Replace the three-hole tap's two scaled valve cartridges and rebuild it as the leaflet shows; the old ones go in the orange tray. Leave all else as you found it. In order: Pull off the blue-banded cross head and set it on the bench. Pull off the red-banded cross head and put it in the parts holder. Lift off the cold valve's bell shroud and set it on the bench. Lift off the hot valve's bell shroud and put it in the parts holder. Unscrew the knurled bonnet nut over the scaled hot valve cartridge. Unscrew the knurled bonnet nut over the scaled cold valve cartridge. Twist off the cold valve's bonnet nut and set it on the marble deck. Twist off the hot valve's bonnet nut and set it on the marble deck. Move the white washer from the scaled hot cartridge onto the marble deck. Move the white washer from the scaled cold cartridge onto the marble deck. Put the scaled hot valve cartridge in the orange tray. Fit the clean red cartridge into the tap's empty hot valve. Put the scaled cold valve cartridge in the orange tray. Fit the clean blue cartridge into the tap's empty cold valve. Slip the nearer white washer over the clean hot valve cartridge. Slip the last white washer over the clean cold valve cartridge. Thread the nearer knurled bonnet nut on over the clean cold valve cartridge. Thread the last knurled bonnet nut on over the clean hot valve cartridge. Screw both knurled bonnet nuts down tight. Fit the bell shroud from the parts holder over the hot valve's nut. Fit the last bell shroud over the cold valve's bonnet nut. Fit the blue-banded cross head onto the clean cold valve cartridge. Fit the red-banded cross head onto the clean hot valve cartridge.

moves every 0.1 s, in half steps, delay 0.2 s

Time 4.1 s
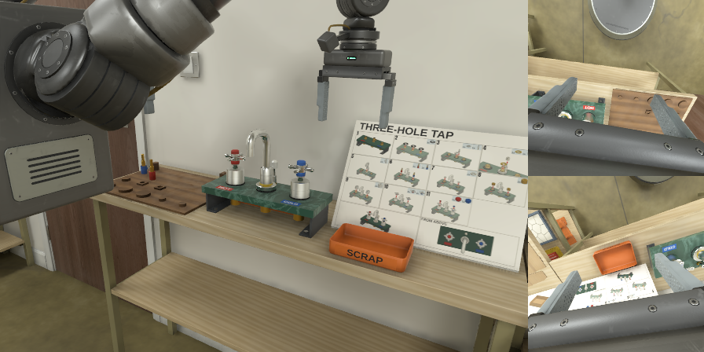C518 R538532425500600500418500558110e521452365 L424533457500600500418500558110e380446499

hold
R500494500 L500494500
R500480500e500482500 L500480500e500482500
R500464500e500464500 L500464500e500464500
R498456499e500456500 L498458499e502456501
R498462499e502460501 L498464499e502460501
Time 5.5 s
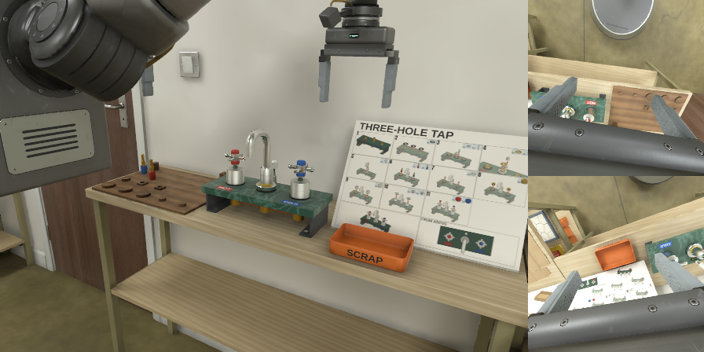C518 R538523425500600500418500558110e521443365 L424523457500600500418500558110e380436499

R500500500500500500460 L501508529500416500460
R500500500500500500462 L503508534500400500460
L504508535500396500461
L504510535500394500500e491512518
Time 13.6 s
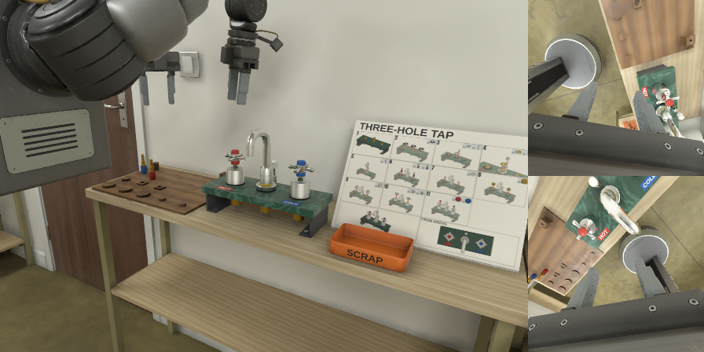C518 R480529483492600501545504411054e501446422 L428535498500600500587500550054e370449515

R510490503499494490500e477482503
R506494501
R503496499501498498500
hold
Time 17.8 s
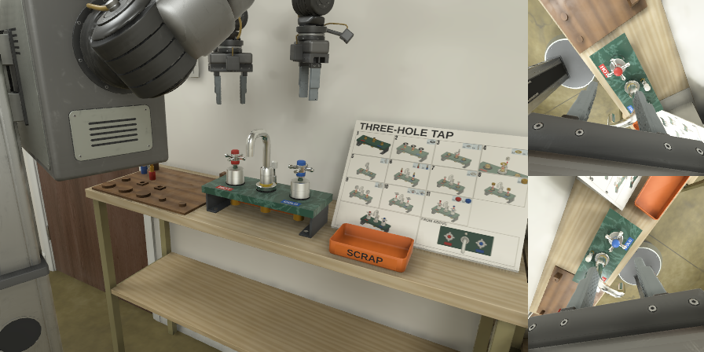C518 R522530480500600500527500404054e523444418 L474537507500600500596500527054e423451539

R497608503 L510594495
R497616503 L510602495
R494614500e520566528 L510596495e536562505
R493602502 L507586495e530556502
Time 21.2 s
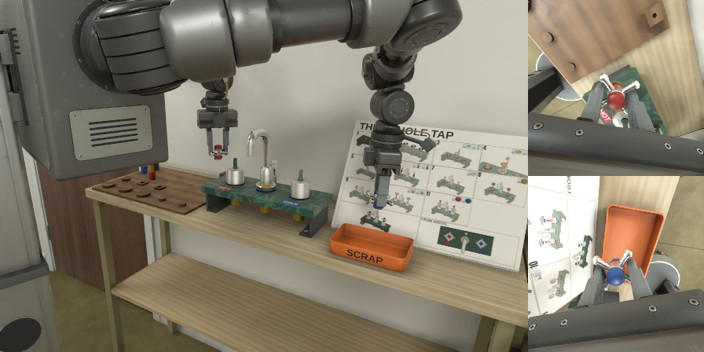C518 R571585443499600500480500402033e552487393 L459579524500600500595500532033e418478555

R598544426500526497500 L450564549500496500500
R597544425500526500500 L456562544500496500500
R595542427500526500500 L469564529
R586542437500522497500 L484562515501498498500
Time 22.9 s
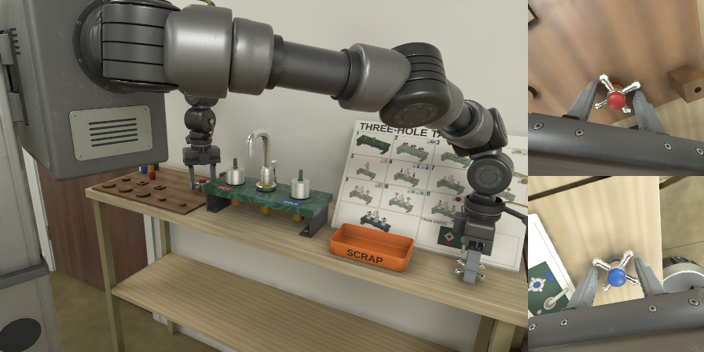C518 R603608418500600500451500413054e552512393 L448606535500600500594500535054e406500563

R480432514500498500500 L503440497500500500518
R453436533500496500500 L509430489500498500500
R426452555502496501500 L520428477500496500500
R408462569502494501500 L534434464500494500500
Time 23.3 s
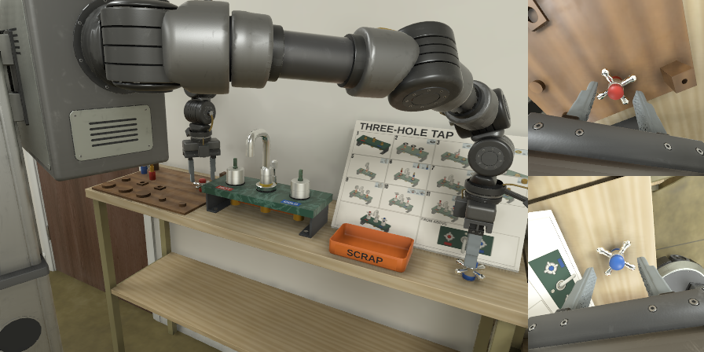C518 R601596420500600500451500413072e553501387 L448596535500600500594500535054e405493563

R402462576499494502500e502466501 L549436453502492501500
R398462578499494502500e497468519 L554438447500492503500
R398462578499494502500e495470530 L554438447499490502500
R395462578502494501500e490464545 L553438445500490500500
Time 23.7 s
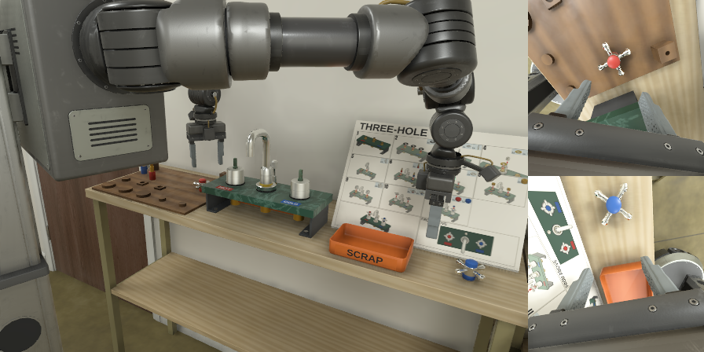C518 R582587435501600500455500411072e553494386 L456582527500600500592500540072e415484558

R395460578502494501500e487462555 L552440447500492500500
R395462578500494503500e483464562 L549444450500492500500
R398464575499494502500e477458570 L544450456500492500500
R398462578499492502500e471460576 L540462460500492500500
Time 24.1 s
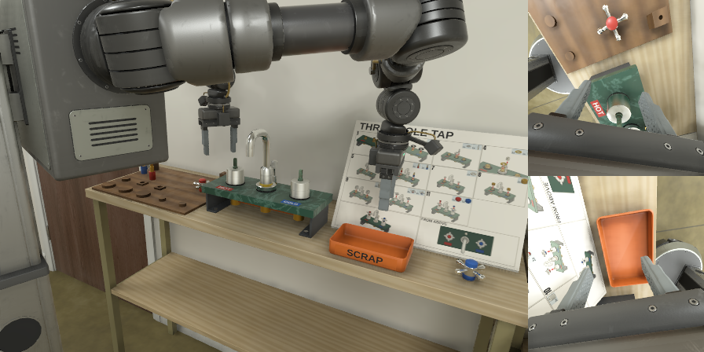C518 R561579451501600500459501409072e551487396 L467569515500600500589500546072e425475550

R398460578e469470576 L532478467
R398460578502494501500e464468575 L525502474498496499500
R404466571500494500500e457458574 L517526483
R414478563499494502500e457470571 L509550492500498500500
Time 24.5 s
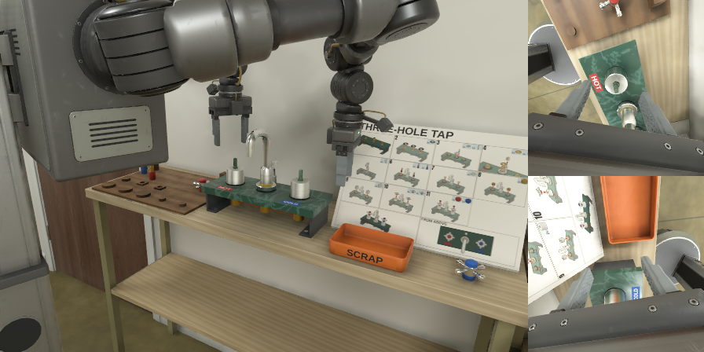C518 R540571467500600500463500407072e544479412 L475563508500600500587500550072e432472544

R430494553499496502500e465492559 L503564497
R456528536e482518540 L501568498
R476560519502498501500 L501566498
R490578505 L501556498
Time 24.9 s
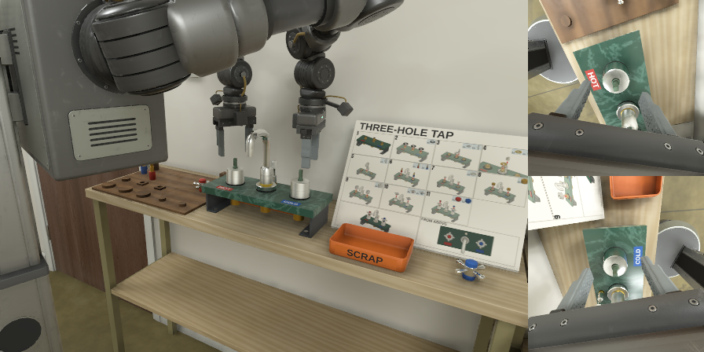C518 R523568479500600500466500406072e537477425 L476573506499600500586501551072e436481543

R499574502 L500544500
R500554500 L500530500
R500534500501500498460 L498518499500500500460
R498514499500500500460 L498508499500500500460
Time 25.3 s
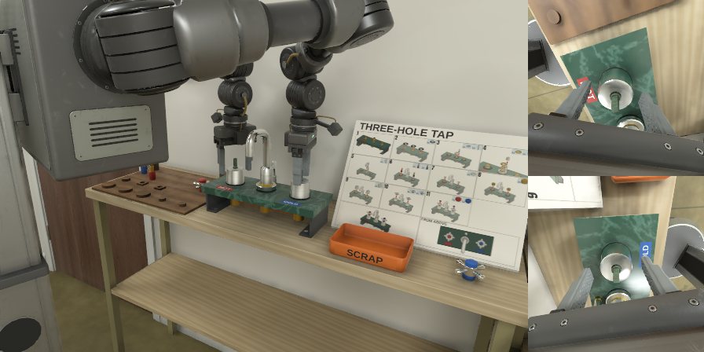C518 R521583481500600500467500406072e537487428 L477584506499600500586500551072e438488543

R498506499500500500460 L500502500501500498460
R500500500500500500460 L500500500501500498460
R500500500500500500490 L499500502500500500460
R500500500500500500490 L499500502499500502490
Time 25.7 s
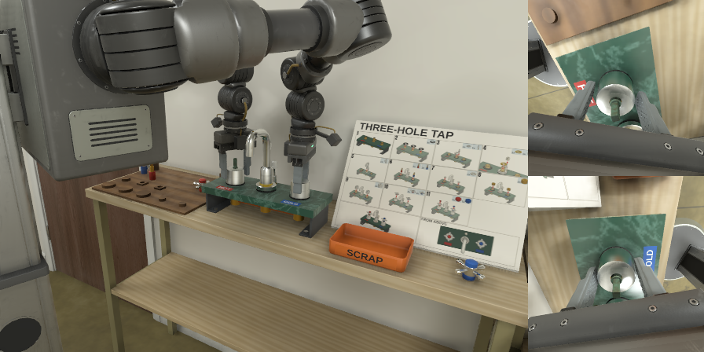C518 R521586480500600500467500406051e537489428 L477586506500600500586500551052e438489543

R500500500500500500490 L500500500500500500490
L500500500500500500490
hold
hold
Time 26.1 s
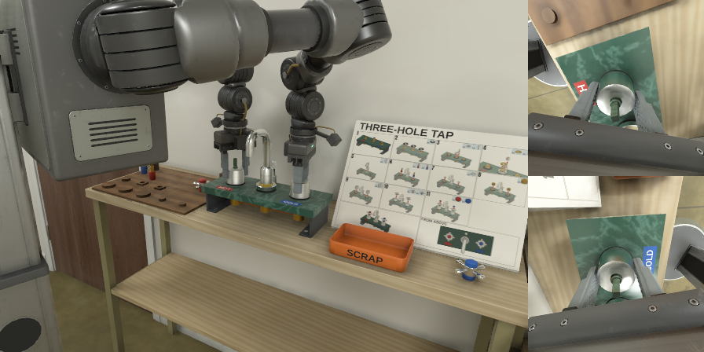C518 R521586480500600500467500406050e537489428 L477586506500600500586500551051e438489543

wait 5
R500484500 L500490500
R500462500 L500476500
R500428500 L500454500e493460499
R498404499 L498436499e490446496
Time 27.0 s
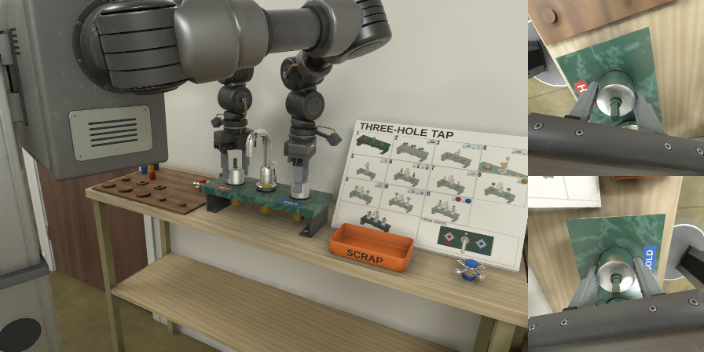C518 R521584481500600500467500406050e537486428 L477585506500600500586500551051e437488543

R503396497 L498422499
R510410488e496436478 L498418499
R531442474500502500500e507454464 L497424500
R552478458500504500500 L493438502
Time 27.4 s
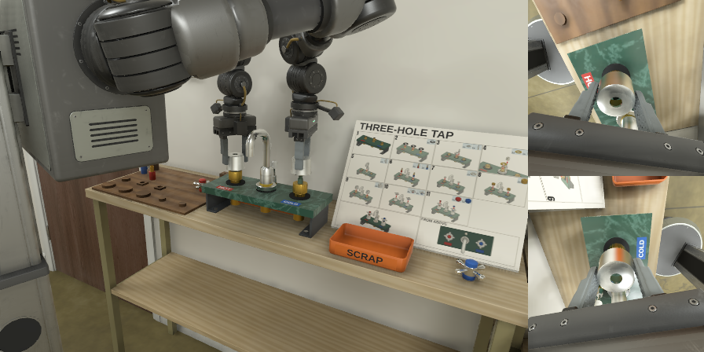C518 R522563480500600500467500406050e537473424 L476569506500600500586500551051e435476543

R575512441500506500500 L483460504500502500500
R590530430500506500500 L472482508500504500500
R597542422500508500500 L455512512500508500500
R592542424500508500500 L444536515499508502500
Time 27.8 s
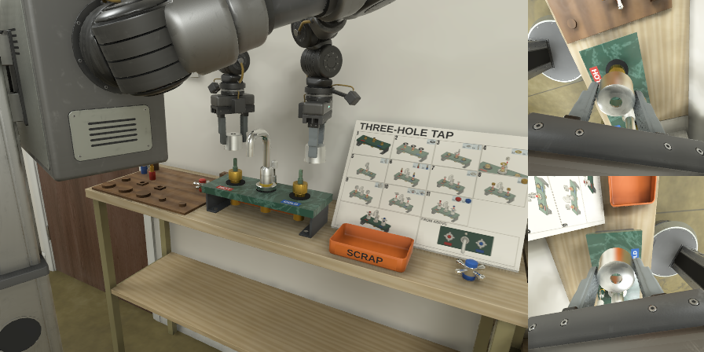C518 R536563468500600500463500407050e543473411 L473560507500600500587500550051e430470544

R594542422498508499500e528524431 L430554519499510502500
R592540424498506499500e522520435 L428560519500510500500
R595540424500508497500e520524438 L425562520500510500500
R594540422501508498500e517528443 L426562518500510500500
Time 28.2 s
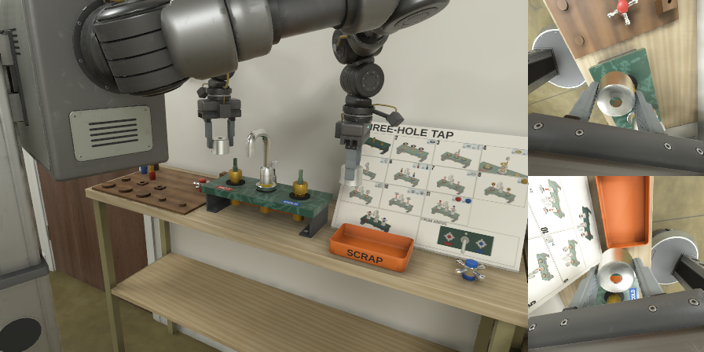C518 R553571454500600500459500409050e549479396 L462569510500600500590500544051e423477552

R595542421500508500500e514528451 L430562519500510500500
R594540425500506500500e512540455 L440562517500510500500
R587546430500506497500e512550462 L454566513
R574552439500506497500e507544480 L472566508500504500500
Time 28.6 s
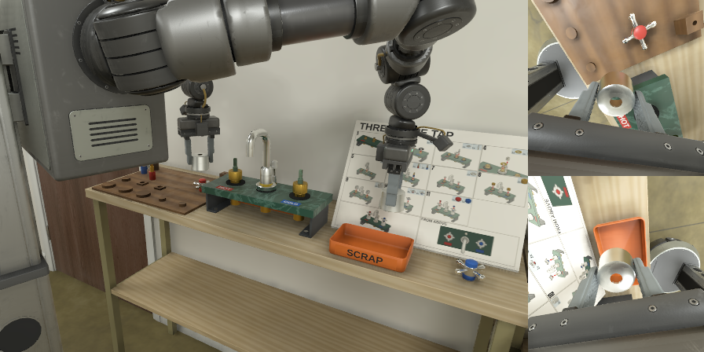C518 R573580438499600500454500411050e553486386 L447582514500600500593500538051e414487559

R551568457 L487566502
R527580478500502500500 L494564500
R508580497 L500556500
R502570501 L500546500e508532494
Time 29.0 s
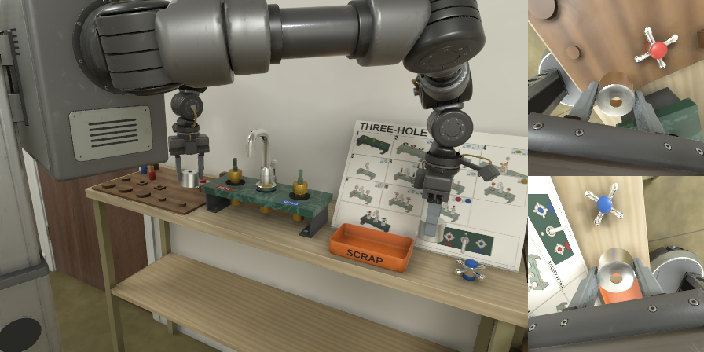C518 R587593427500600500451500413050e554496384 L442596515500600500594500535051e413499560

R499550502 L499530502
R498530499501500498522 L500518500500500500521
R497512500 L498508499
R497504500
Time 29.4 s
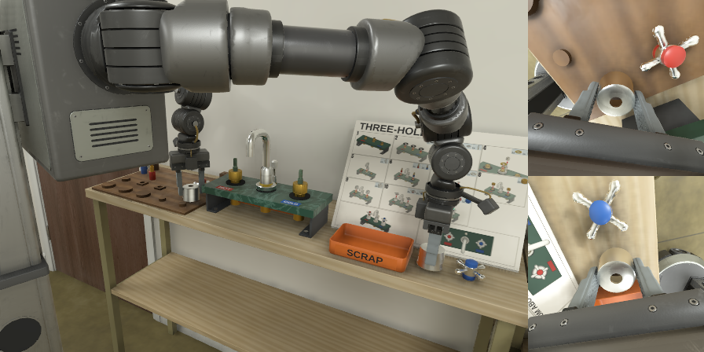C518 R587606427500600500451500413050e553504387 L442604515500600500594500535051e414505560

hold
R500500500
hold
hold
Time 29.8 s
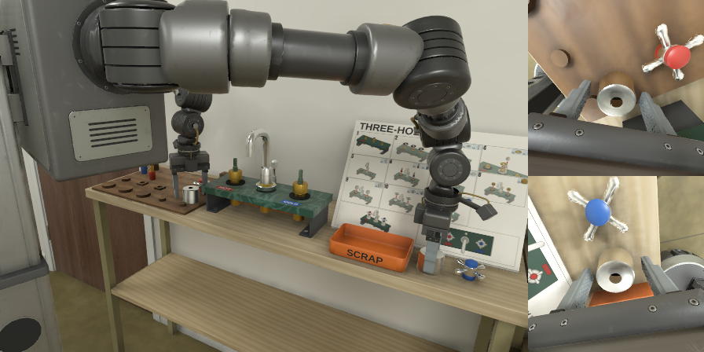C518 R587607427500600500451500413072e553504387 L442605515500600500594500535072e414505559

hold
R500482500 L500486500
R499464502500500500479 L500470500
R491444508500504500500 L500442500
R478434516500510500500 L503420497500506500479
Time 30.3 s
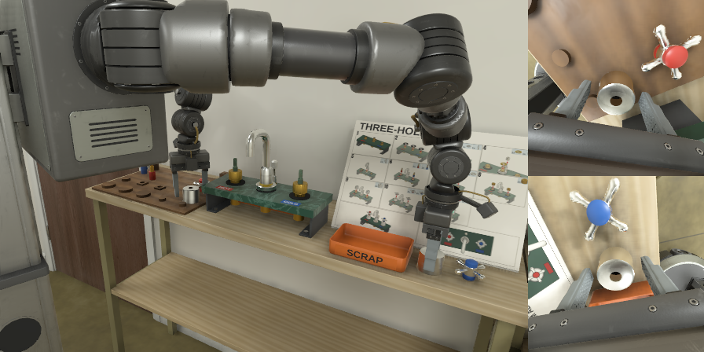C518 R587604427500600500451500413072e554502386 L442602515500600500594500535072e414502560

R453438536500524500500 L518414494500530500500
R429448557499536502500 L533420489500554500500
R413454573499542502500 L547432488502576501500e532436475
R408456576500546500500 L554444486500586500500e536442470
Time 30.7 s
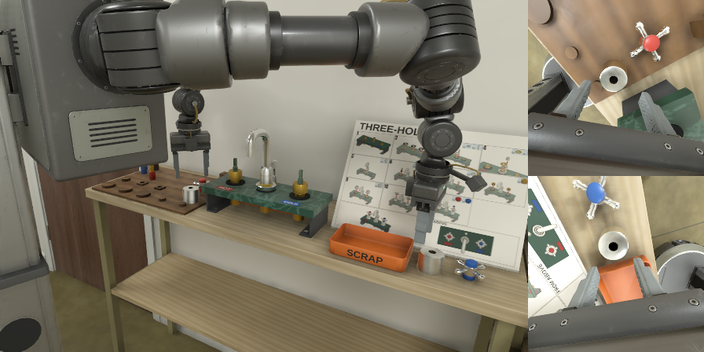C518 R578591434500600500438500422051e554495385 L446586514500600500599500516072e415489559

R405454576500548500500e492476546 L560448483500594500500e536452470
R405454576500548503500e487466558 L558448482500594500500e533456471
R403454578500548503500e481456568 L557448483500594500500
R402452576499548502500e477454570 L558450485500594500500
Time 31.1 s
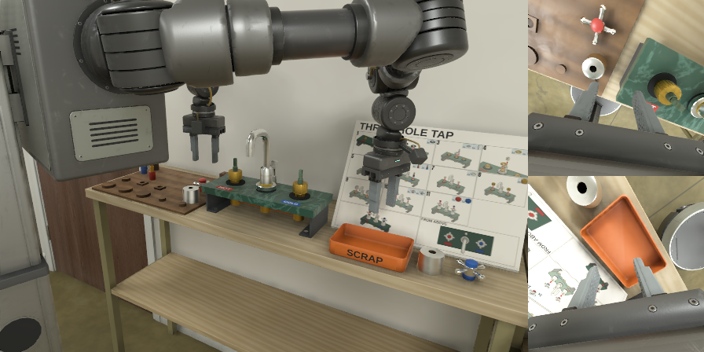C518 R559582450500600500416501446051e552490394 L457574511500600500588500453051e422478553

R405454576500546500500e470452574 L558450485500592500500
R405454576500546500500e464456578 L557452486500590500500
R409454572500546503500e457456580 L551466486500582500500
R414460568500544503500e457462571 L542488489498570499500
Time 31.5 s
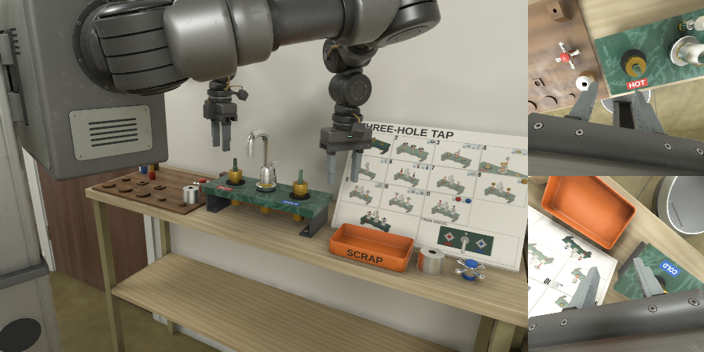C518 R539572466501600500403501478051e546480410 L470564508500600501540501408051e429469545

R428474559500538500500e462478562 L529520491498550499500
R441496547500530500500e471500552 L517550496500530500500
R461532533502520501500 L510572498
R480564517500510503500 L506578500
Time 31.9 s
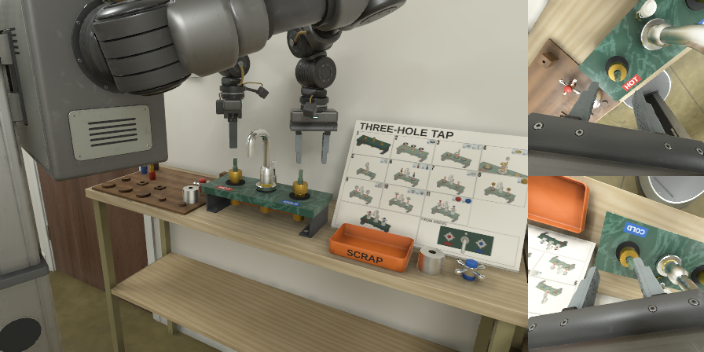C518 R523566478501600500400501505051e538475423 L476567506500600500503500400051e434471541

R493576505 L501574498
R499570502500500500500 L500560500
R500552500 L497542500
R498532499501500498460 L497526500500500500460
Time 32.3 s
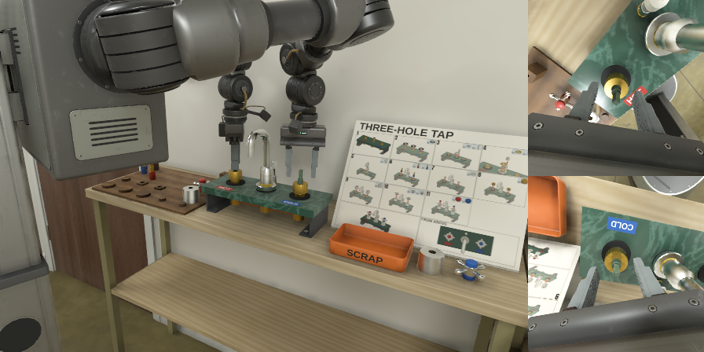C518 R521582481500600499400500509051e537486428 L477583506499600500502500400051e438482542

R498514499501500498460 L500510500501500498460
R500504500500500500460 L498504499500500500460
R500500500500500500460 L498500499500500500460
R500500500500500500490 L499500502500500500461
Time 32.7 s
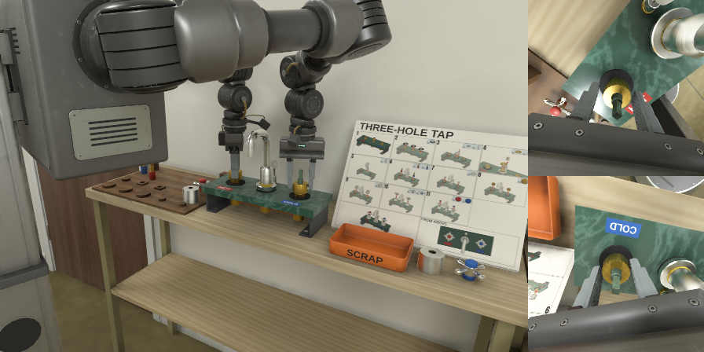C518 R521585481500600500400500510038e537489428 L477585506500600500501500400039e438485542

R500500500500500500490
R500500500500500500490
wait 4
R500500500500452500500e497482500 L499500502500452500500
R500498500500402500500 L499500502500404500500
R500500500500380500500 L499500502500380500500e495518509
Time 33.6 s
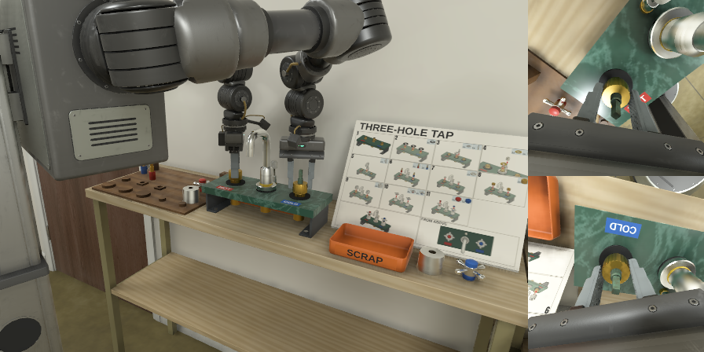C518 R521585481500600500400500507038e537488428 L477585506500600500504500400039e438485542

R500500500500378500500 L499500502500378500500
R500500500500380500500 L499500502500378500500
R501500498500378500500e486470509 L499500502500378500500e493518505
R501500498500380500500e488476508 L499500502500380500500e499504502
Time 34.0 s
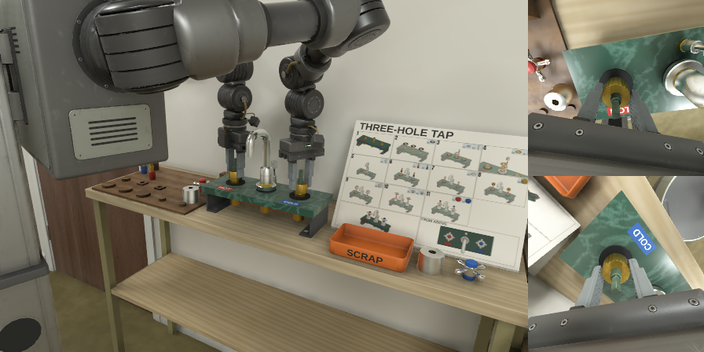C518 R521585481500600500429500429038e535483430 L477585506500600500578500437039e437490544

R501500498501378498500e493488505 L499500502500378500500e500494497
R501500498501378498500e501502498 L499500502500378500500
R500500500501380498500 L499500502500380500500e497506503
R500500500500380500500e501502498 L499500502500378500500e501494498
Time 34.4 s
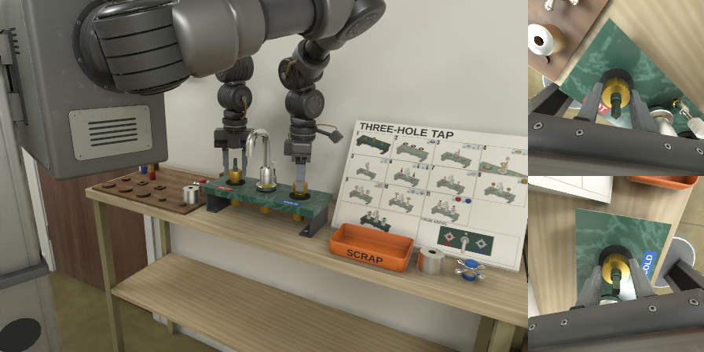C518 R521585481500600500519500402038e533480431 L477585506500600500596500530039e437490544

R500500500500378500500 L499500502500378500500
R500500500500378500500e503506497 L499500502500380500500e502506501
R500500500500380500500 L499500502500380500500e501494498
R500500500500380500500e503502497 L499500502500380500500
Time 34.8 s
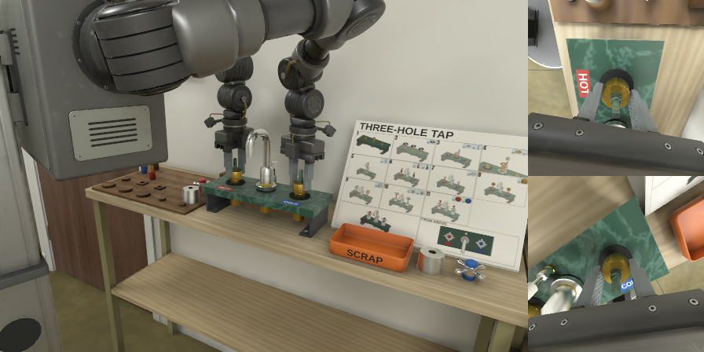C518 R521585481500600500582500443038e533480431 L477585506500600500548500588039e437491544

R501500498500386500513 L499500502502386501513
R501500498500428500500 L499500502502428501500e501506498
R500500500 L499502502500470500500
hold
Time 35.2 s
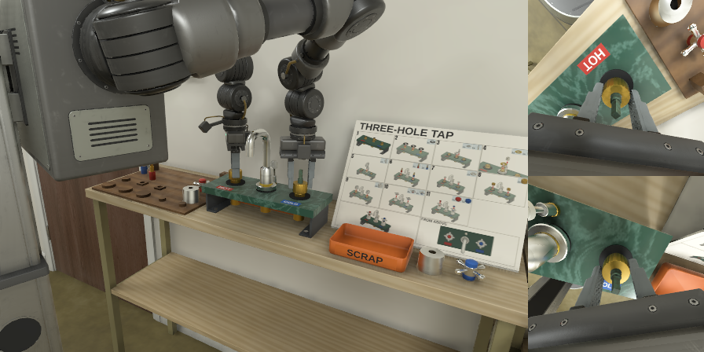C518 R521585480500600500597500523051e533479431 L477585506500600500466500594041e437491544

R500498500500508500500 L501500498500510500500
R500500500500548500500 L501498498500550500500
R500500500500592500500 L501498498500594500500
R500500500500616500500 L500500500500616500500e504482495
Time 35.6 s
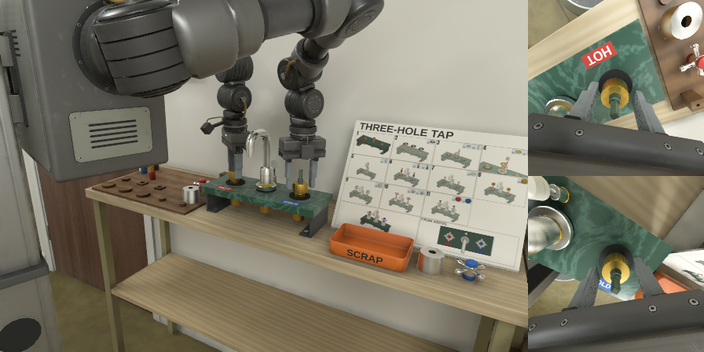C518 R521585480500600500599500512051e533480431 L476585506500600500477500597052e437491544

R500500500500622500500 L500500500500620500500
R500500500501622498500 L500500500500622500500e505476491
R498502499500620500500 L498500499500622500500
R498500499500620500500e507526495 L500498500500622500500
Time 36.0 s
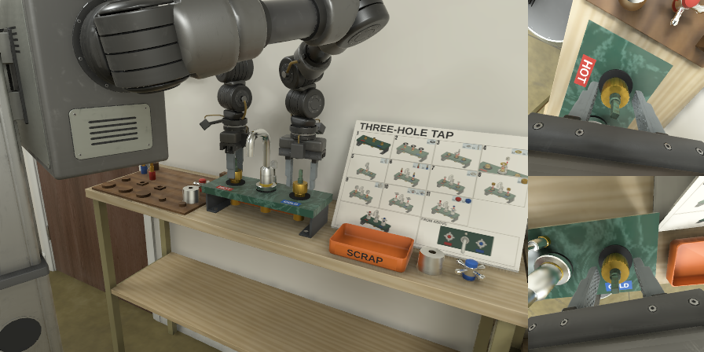C518 R521585481500600500581500441051e536485429 L477585506500600500549500587052e438487543

R500498500500624500500 L500498500500622500500
R500500500500620500500 L500500500500620500500e505480491
R500500500500620500500e503508497 L500500500500620500500
R500502500500622500500e499502502 L500500500500622500500e506474487
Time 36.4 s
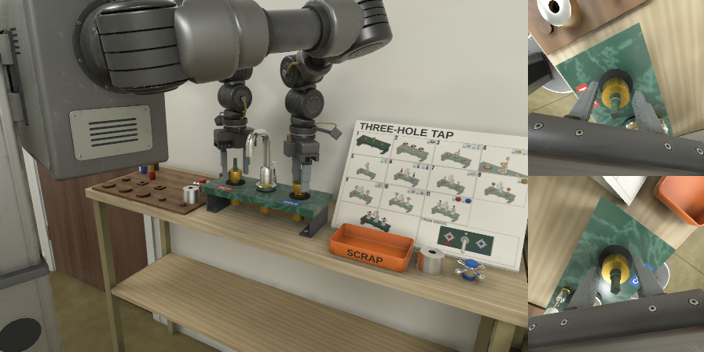C518 R521585480500600500508500400051e538491427 L476585506500600500598500519052e439483541

R500500500500622500500e500502500 L498500499500622500500
R498500499499620502500e499498502 L500498500500620500500
R500500500500620500500 L500500500500620500500
R500498500500620500500e499498502 L500500500500620500500
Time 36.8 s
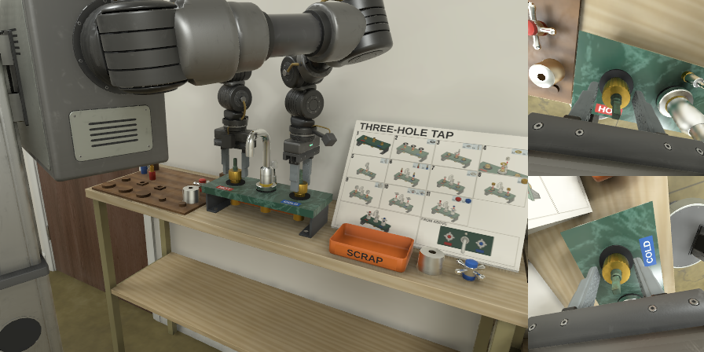C518 R521585480500600500428500430051e538491427 L476585506500600500577500436052e440478538

R500500500500614500460 L500500500500614500460
R500498500500574500460 L500498500500574500460
R498502499500530500460 L500500500500530500460
R500500500500504500460 L500500500500504500460
